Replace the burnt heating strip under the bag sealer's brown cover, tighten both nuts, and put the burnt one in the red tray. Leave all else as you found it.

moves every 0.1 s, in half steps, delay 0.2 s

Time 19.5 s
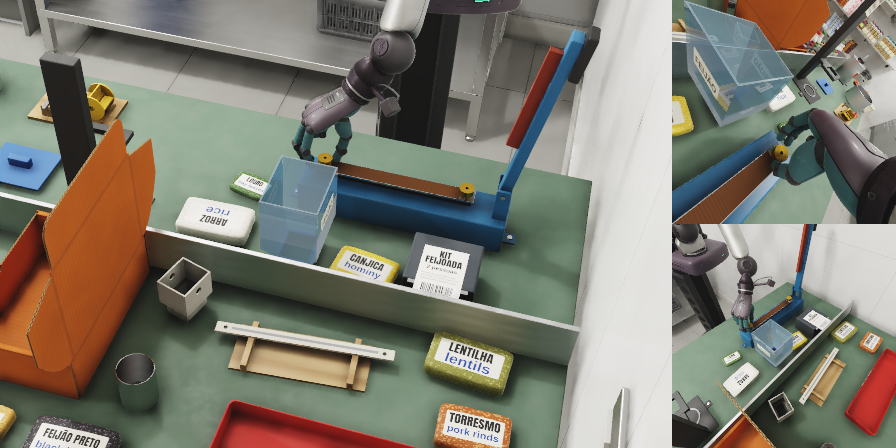C545 R502782576498600499400498495030t514523624i524569625m506569625r490541566l479539559e552664636

R505500503501614498500e439568459
R502500504501578498500
R499500504503544499500
hold
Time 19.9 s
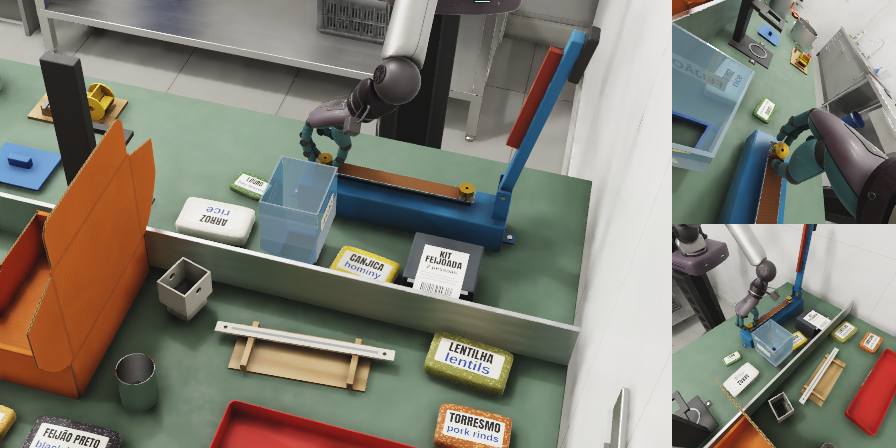C545 R503782576498600500417498556029t515525624i524569625m506569625r490541566l479539559e546674629

R499498502
hold
hold
Rt500504500i500495500m500495500
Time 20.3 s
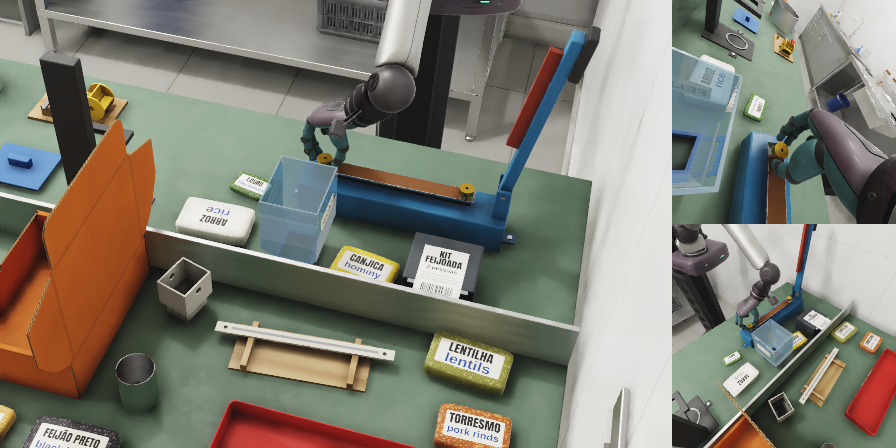C545 R503782577498600501422498562029t515525624i524569625m506569625r490541566l479539559e544676628

hold
Rt500504500i500495500m500495500
Rt500499500i500494500m500495500
Rt500502499i500498499m500499499
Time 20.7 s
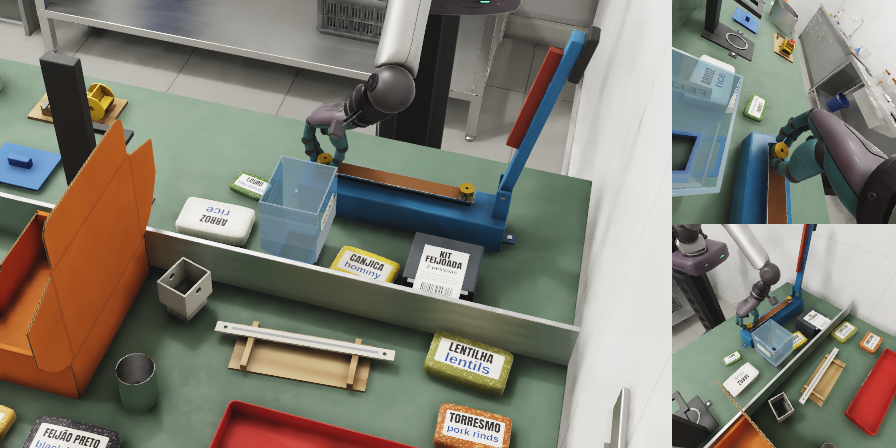C545 R503782577498600502422498562023t515527624i524565626m506565626r490541566l479539559e544676628

Rt501508498i499497499m500497498r500500499l500500499
R502500501t501515496i499496498m500495497r500500497l500500497
Rt501516496i499494498m500494498
R501498503498498499500r500500497
R499498502498478499500t501513497i499493498r500500497l501501498
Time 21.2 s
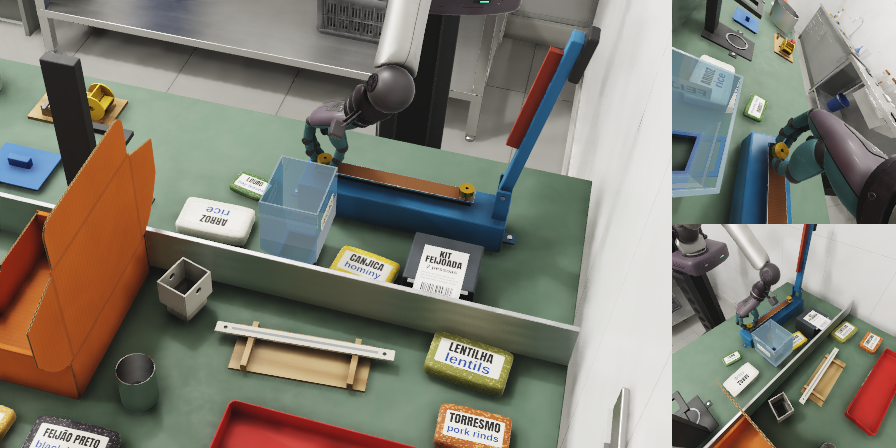C545 R503782577498600502422498562020t515528624i524564625m506564625r490540564l479539557e544676628

R499498502498450499500m500493497l501501498
R499498502500414500500r500500497l501501498
R499498502500384500500l500500498
R499498502499364502500t501514496m499494498r500501497l500500498
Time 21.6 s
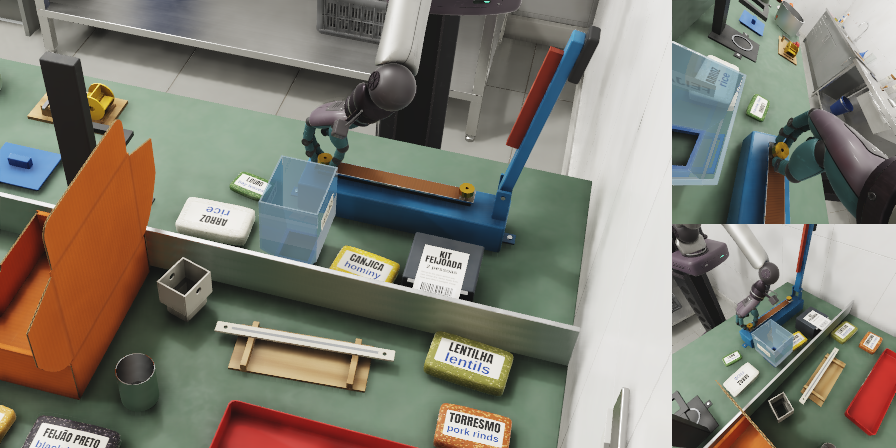C545 R503782577499600501414499551020t515528624i524563625m506563625r490540561l479540555e545672631

R499498502499356502500
R501498503499356502500i499495498m500495498r500501498l500501498e500442553
R501498503500362500500
R502498504500378500500i499497499m500497499r499501499
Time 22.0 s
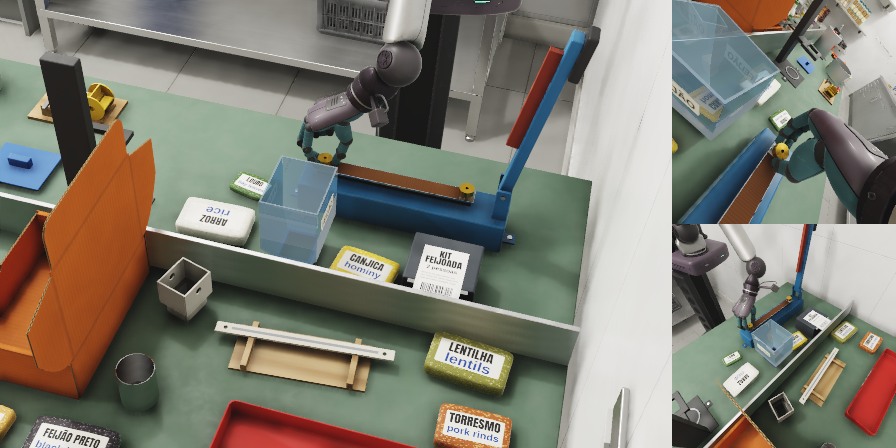C545 R502782576498600499401498486019t515527624i524561625m505562624r490541558l479540552e545662639

R503500507501400498500
R503500507501420498500e434488537
R500500507502432497500
R499500504501436498500
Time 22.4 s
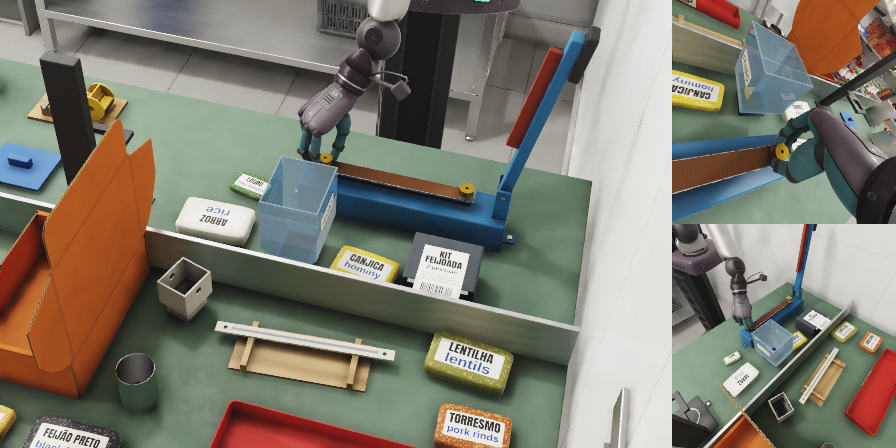C545 R503782576498600498428497431019t516528624i523562625m506562625r490542557l478541551e543658644

R498500503498428499500t499512497i499494499m500494498r500501499l500501500
R499500502498414499500
R499498502498400499500
R497498501498384499500
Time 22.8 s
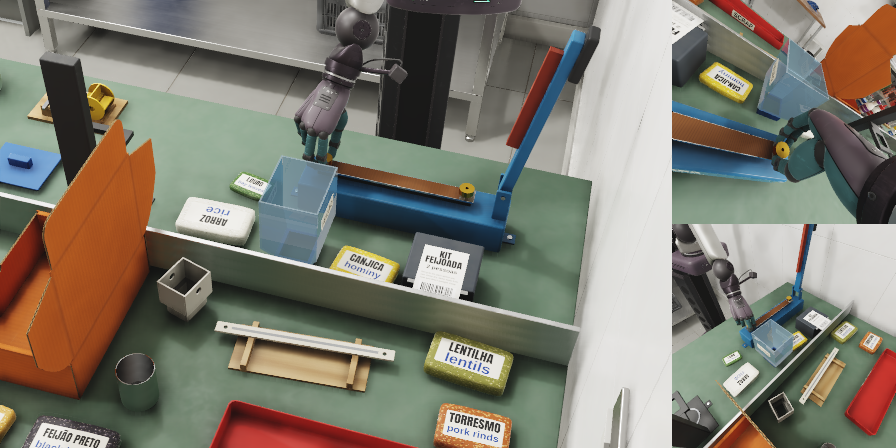C545 R503782577499600499457499410019t516530624i524564625m505564625r490543556l478542551e523659653

R497498501498370499500e358576568
R496498502497358498500
R496498502497354498500e406594514
R496498502497350498500
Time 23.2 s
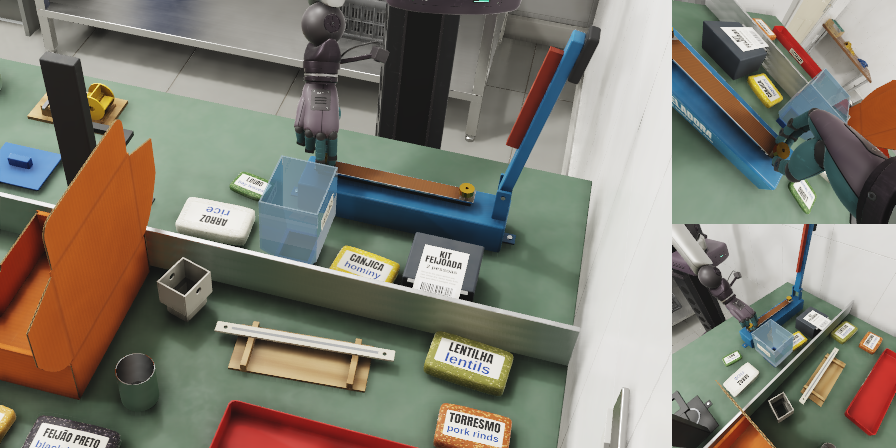C545 R503782577500600500515500401019t515529624i523563625m505564625r490543556l478542551e502668664

R497498501497350498500
R497498501498350499500t499513496m501494498
R499500502498354499500
R499500502500368500500
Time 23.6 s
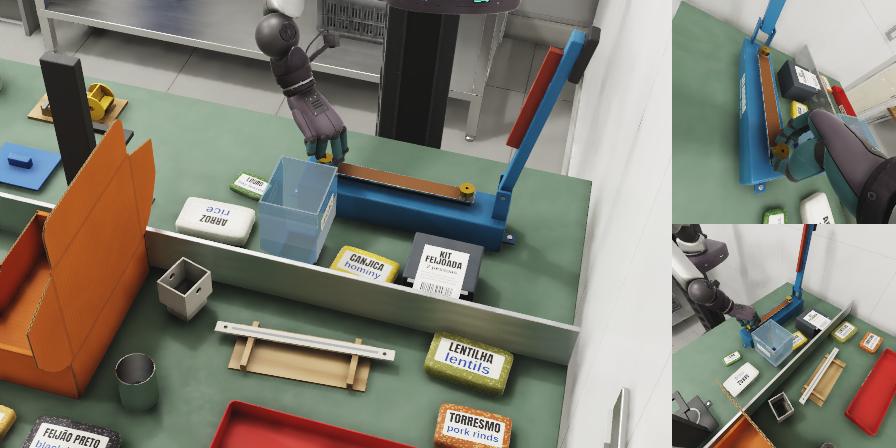C545 R503782577501600499580499441019t516529624i523563625m505563625r490543556l478542551e493683660

R499500502501390498500
R499498502501426498500
R500498500501458498500
hold
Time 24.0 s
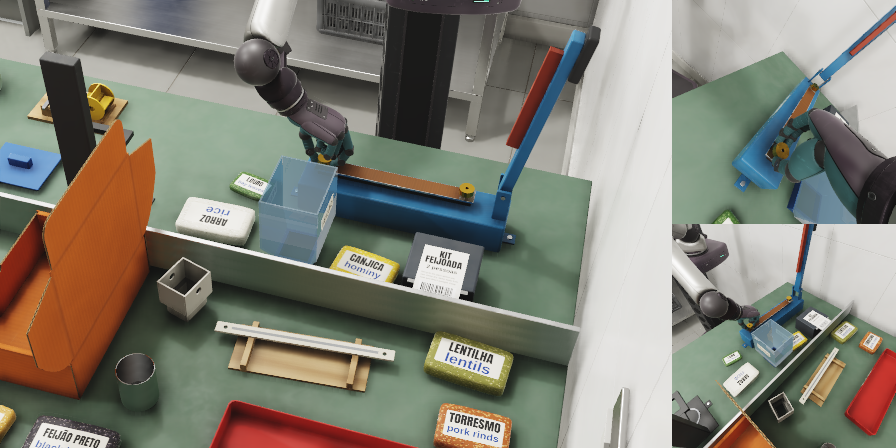C545 R503782577502600500600498504019t515529624i524563625m506564625r490543556l478542551e495694648

R502500501
hold
hold
hold
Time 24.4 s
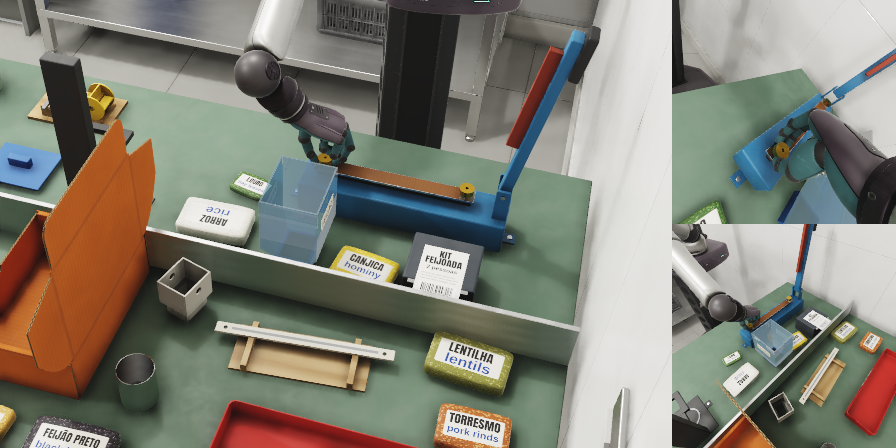C545 R503782577502600500599498516019t515529624i524563625m506564625r490543556l478542551e496696646

hold
R502498501500502500500t499506499i500497499m500497499
R502498501500508500500t499500500i500499500m500499500
R501498503500530500500t500498500i500502500m500502500
R501498503499556502500t500496500i500505500m500504500
R501500503499590502500m500504500
R502498501500618500500t500499500
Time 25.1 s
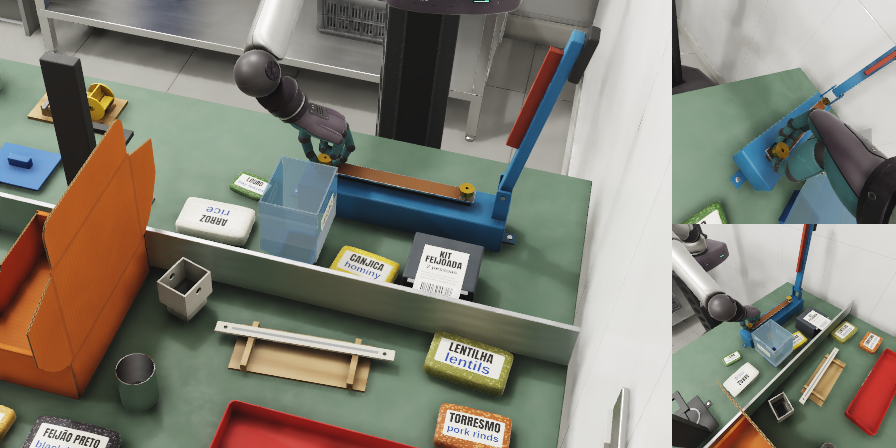C545 R503782577502600500600498509023t515527624i524564626m506565626r490543556l478542551e495694648

R503498502500636500500i500502500r500499504l501498502
R502496504500646500500m500501500l500499503
R502498504500650500500t500499500r500497504l501498506
R499498504498650499500r500499505l500500504
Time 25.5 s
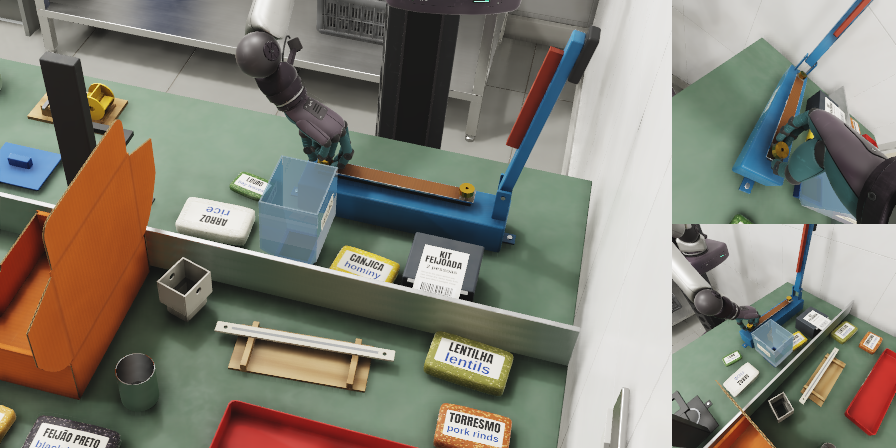C545 R503782576501600499588498453028t515525624i524568626m506569626r490542558l478541552e493682660

R499498504498650499500r500499505l500500502
R499500504500648500500r500501503l500500502
R501500506500640500500r500500502
R501498506501628503500
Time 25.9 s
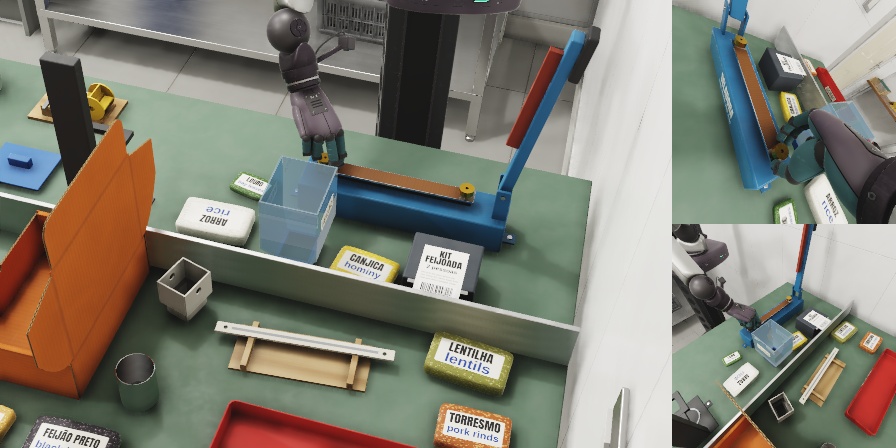C545 R503782576501600499530498405030t515524624i524569626m506569626r490540564l478540557e501668664

R499496504499614504500r500500501l501500501e662446416
R498492503499594504500r500500501
R498492503498578503500
R498494503501564503500l500499501e647492432
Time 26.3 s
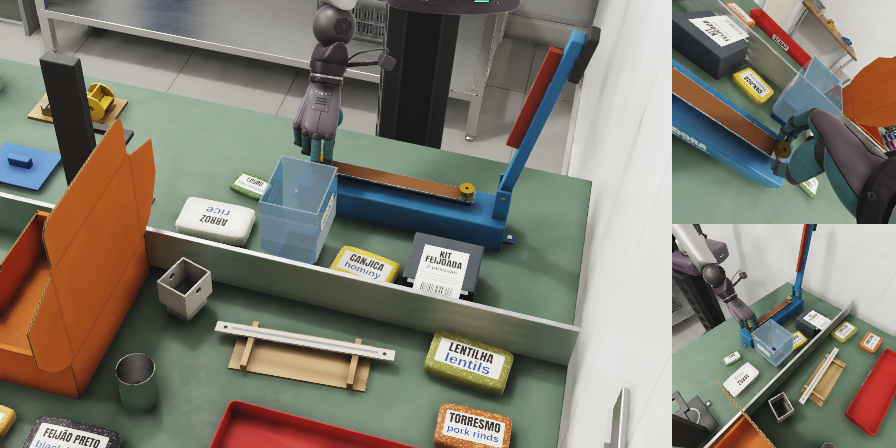C545 R503783577501600499465499406030t515524624i524569626m506569626r490540565l479540559e523659653

R500496500499558502500e639502440
R501494496499560502500e604506452
R501494496498582503500e549512470
R500496500499610502500
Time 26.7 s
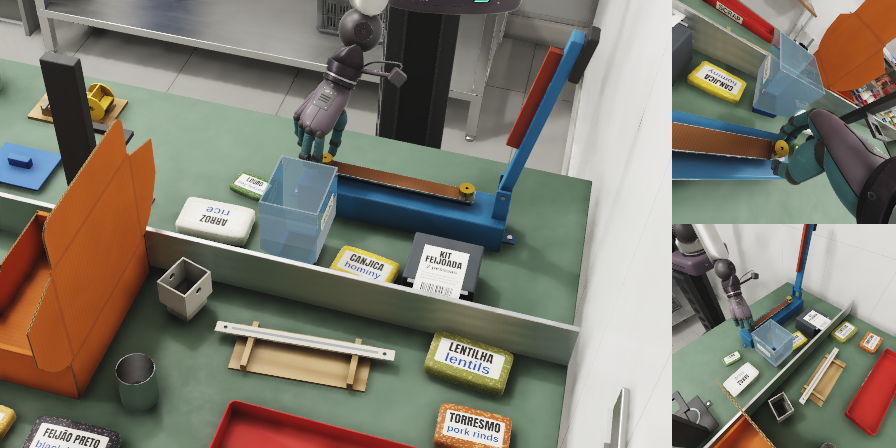C545 R503782577500600499435499424030t515524624i524569626m506569626r490540566l479539560e542658644

R501502506501632498500
R506504506502644497500t501502500
R508504506503648495500t502504500
R508502506502646497500t502504500
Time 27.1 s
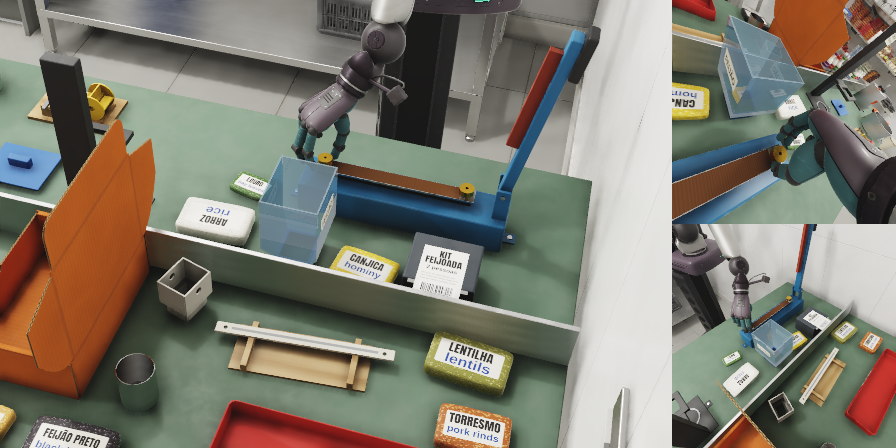C545 R502781576497600498405497469032t513522624i524569626m506569626r490540566l478539560e544662639

R507500504502632497500t502504500e492576440
R507500504501610498500
R503500502501576498500
hold
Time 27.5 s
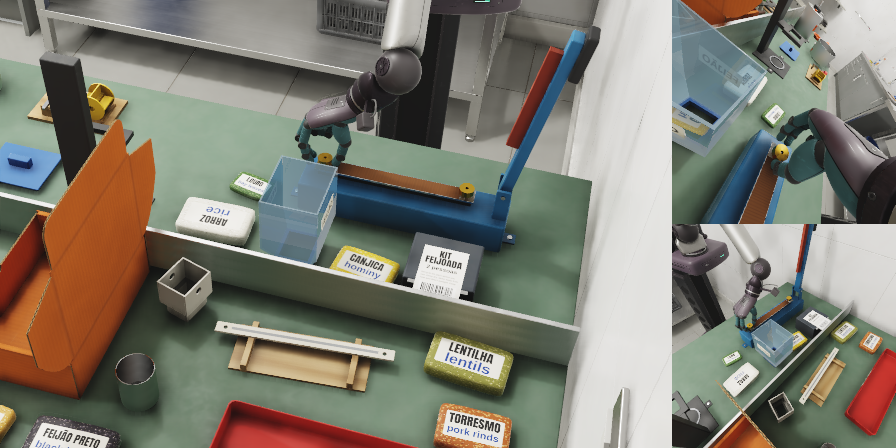C545 R502782577498600500409498541029t515525625i524569626m506569626r490540566l478539560e543672631

hold
Rt500499500
hold
hold
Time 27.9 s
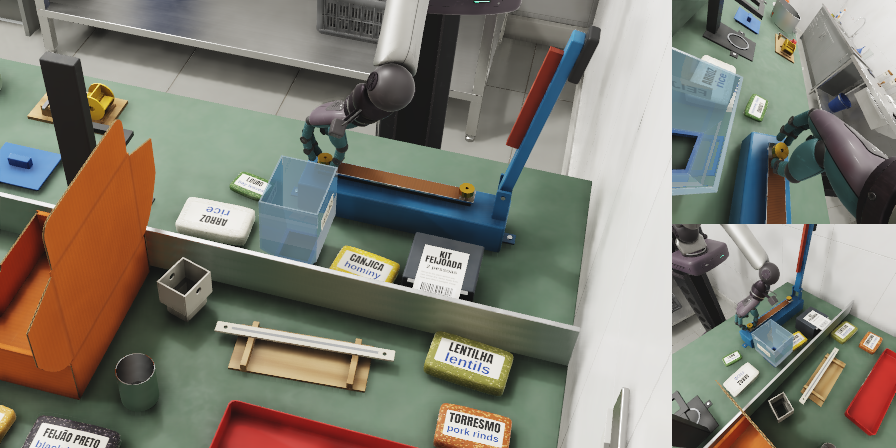C545 R503782577499600501422499562028t516526625i524569626m506569626r490540566l478539560e542676629

Rt500505500i500494500m500494500
hold
Rt500505500i500494500m500494500
Rt499500500i500494500
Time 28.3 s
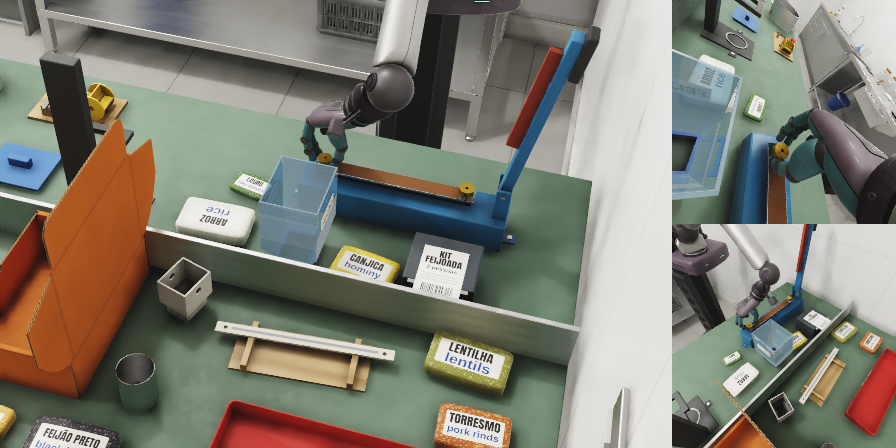C545 R503782577499600501422499563023t515527625i524565626m506565626r490540566l478539560e542676629

Rt500504499i499498499m500498499
Rt500511497i499496498m500496498r500500498l500500498
R502500501t501517495i499495498m500494497r500500497l501500497
Ri499493498m500493497
R501498503500496500500r500500497l501501497
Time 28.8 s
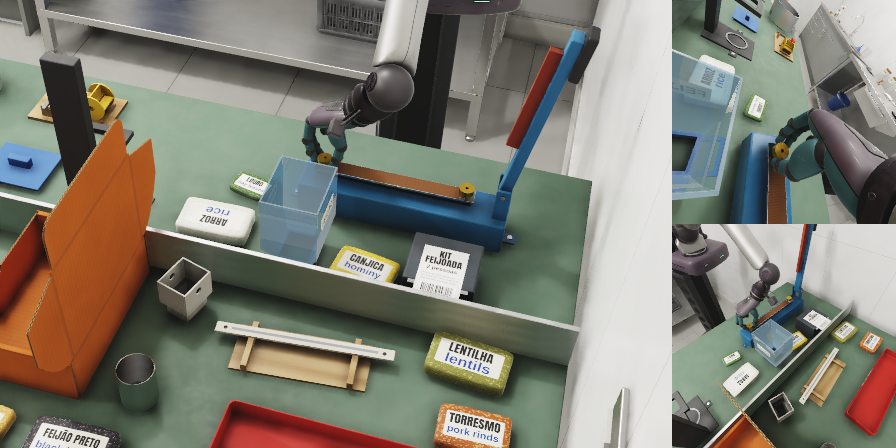C545 R503782577499600501422499562020t515528625i524563625m506564625r490540564l478539558e542676629

R501498503500474500500r500500497
R499498502500446500500l501501498
R499498502500410500500r500500497l500500498
R499498502500382500500e513434549
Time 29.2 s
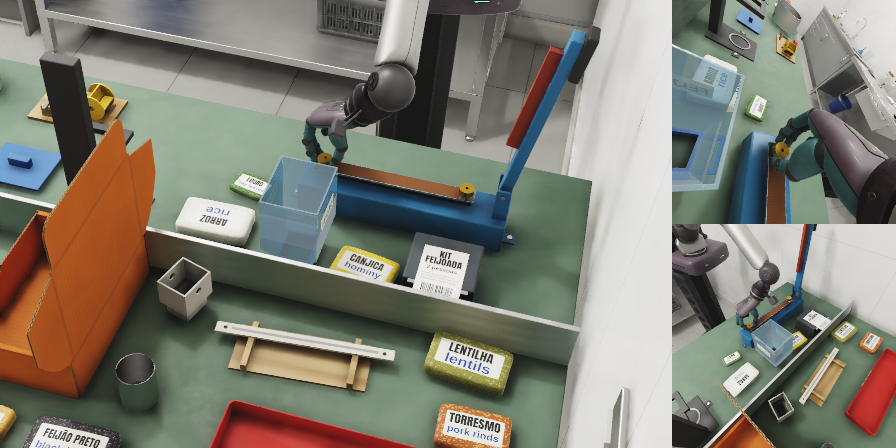C545 R503782577499600501416499555019t516529624i524563625m507563625r490540561l479540555e543674630

R499498502499364502500r500501497l500500498
R499498502499356502500
R501498503499354502500
R501498503500356500500r500501498l500501499e507458543
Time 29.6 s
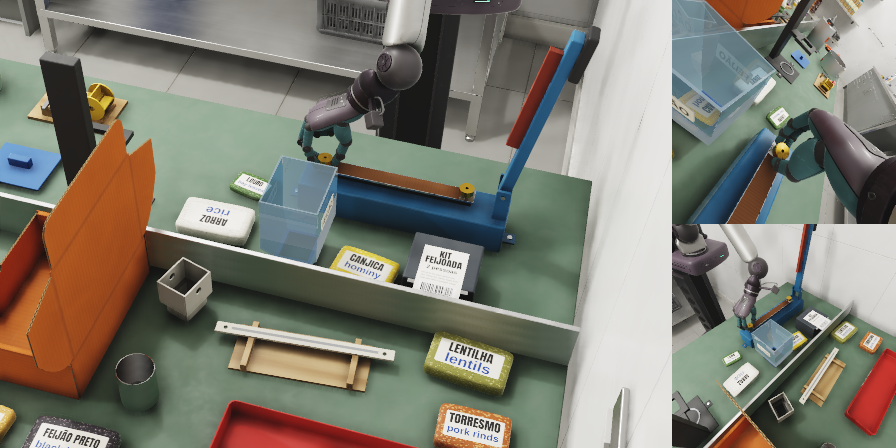C545 R503782576498600500400498494019t515528624i524562625m507563625r490541558l479540553e544664637

R502498504500376500500
R503500507501402498500e477482528
R503500507502424497500i499496499r499501499l500501499
R501500506502436497500
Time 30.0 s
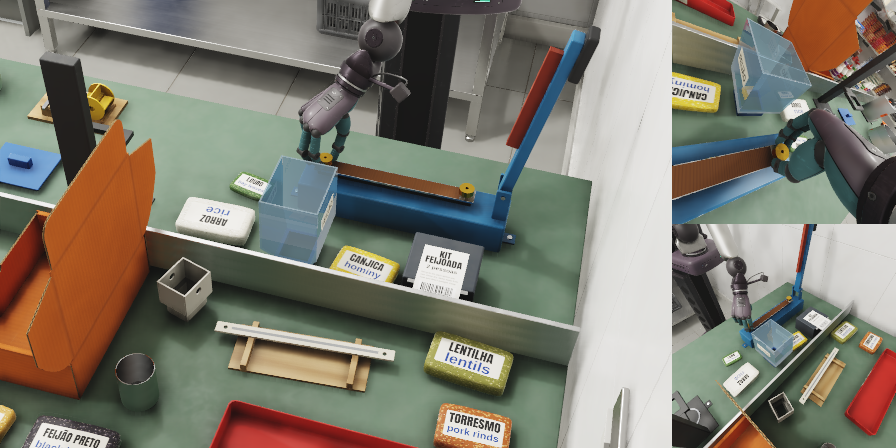C545 R503782576498600498426497433019t515527624i524561625m507562625r490542556l478541552e545659643

R501498506501438498500
R501498503500428500500i499493498r500501500
R501498503498414499500
R499498502498398499500
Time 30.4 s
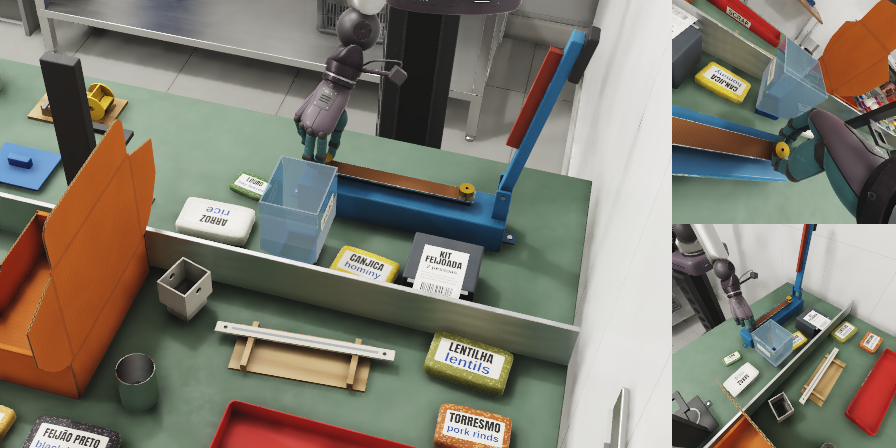C545 R503782577499600500453499412019t516530624i524563626m507564625r490543556l478542551e529658650

R499498502497382498500
R499498502496366499500e359576567
R499498502496358499500
R499498502496352499500
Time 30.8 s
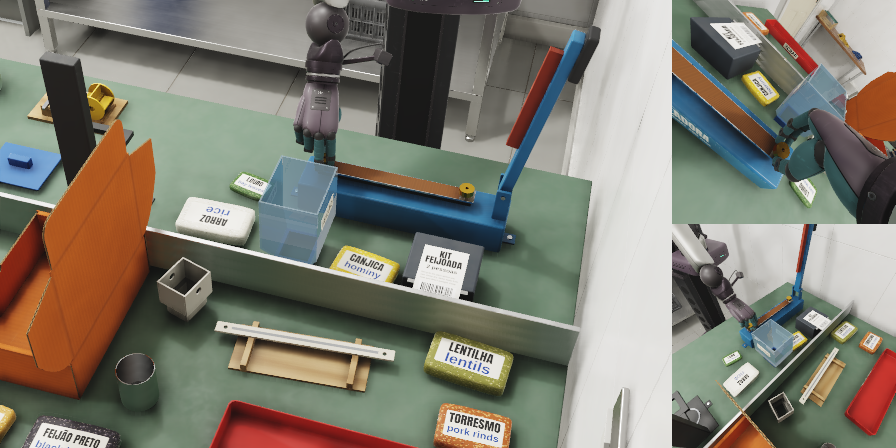C545 R503782577500600500508500400019t515529624i524563626m507564625r490543556l478542551e506665662

R499498502498350499500
R498498503498350499500t503515496e462598445
R498498503499350497500
R498498503499354497500
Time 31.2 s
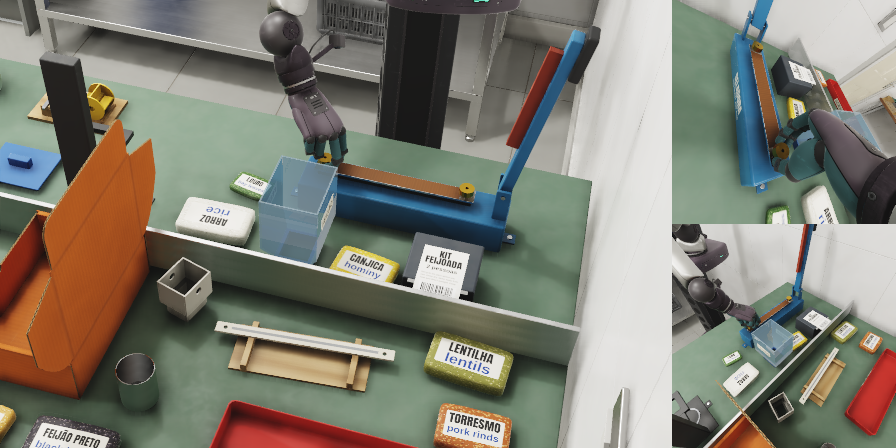C545 R503782577501600499575499434019t515529624i524562625m507563625r490543556l478542551e495678661

R499498504501370498500
R501498503501392498500
R501498503500428500500
hold
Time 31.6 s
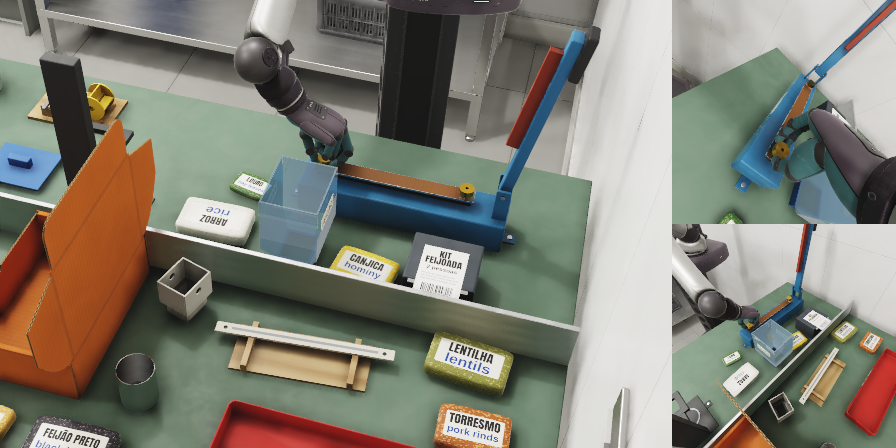C545 R503782576502600500600498499019t516529624i524563626m507563625r490543556l478542551e495692649

hold
hold
hold
hold
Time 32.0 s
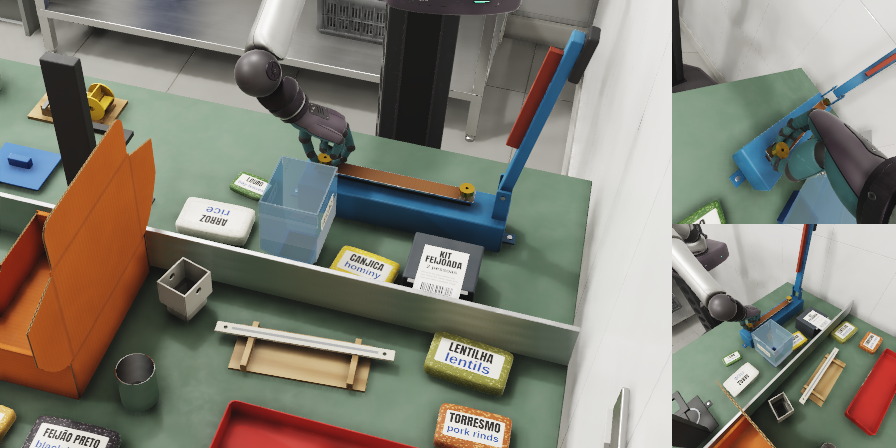C545 R503782577502600500599498516019t516529624i524563626m507564625r490543556l478542551e497695645

R501498503502502501500t500510497i499495498m499495498
R501498503502508501500t500503500i500498500m500498500
R501498503500530500500t500499500i500501500m500501500
R501498503500558500500t501497500i500503500m501503500
R501498503500592500500t501496500i500505500m500505500
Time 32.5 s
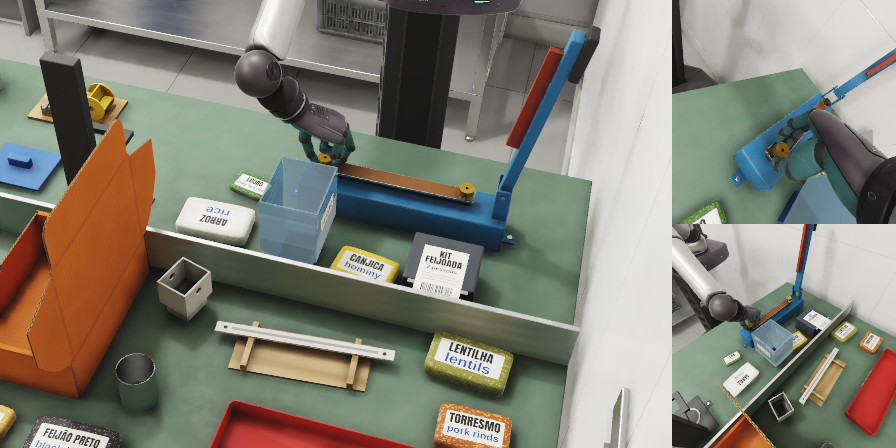C545 R503782577502600500599498513021t516528625i524564626m506565626r490543556l478542551e497694646

R501498503500620500500i500504500m500503500
R502498501500636500500t500498500i500504500r500499501l500499501
R503498502500646500500t499500500i500502500r500500503
R502498504498650499500i499501500r500499504l501498505
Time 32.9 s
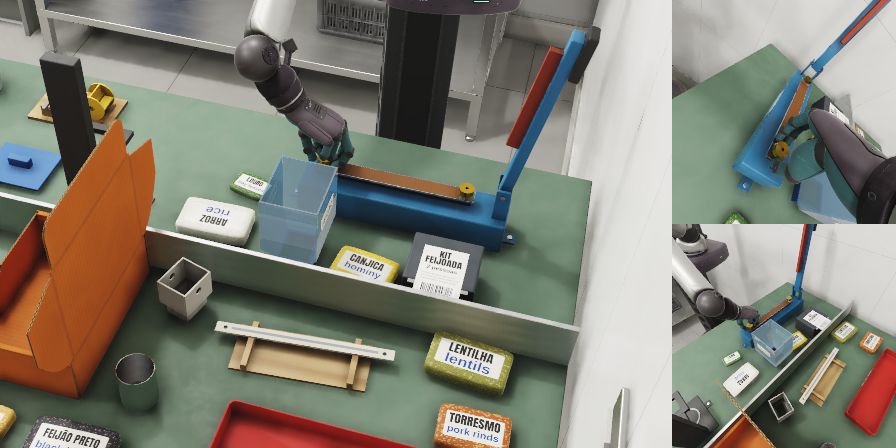C545 R503782577501600500592499461029t516524625i524569626m506569626r490543556l478542551e494684656

R502498504498650499500t499500500r500497505l501499504
R499498504500650500500i500499500r500498506l501498504
R499498504500648500500l501498503
R499498504499638502500r500501503l501499503
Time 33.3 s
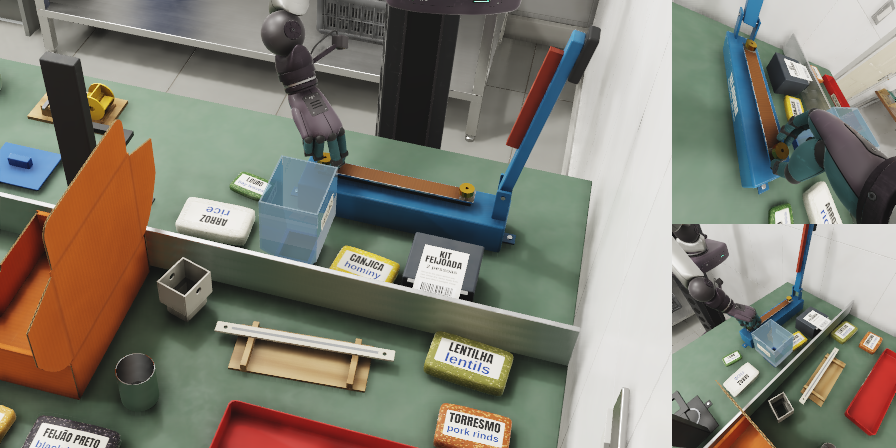C545 R503782576502600499539498408029t515525625i524570626m506569626r490540562l479539556e499671664

R501498506499626502500r500500502
R499496504501614503500e658448419
R501496503501600503500l500501501
R499494502499590504500
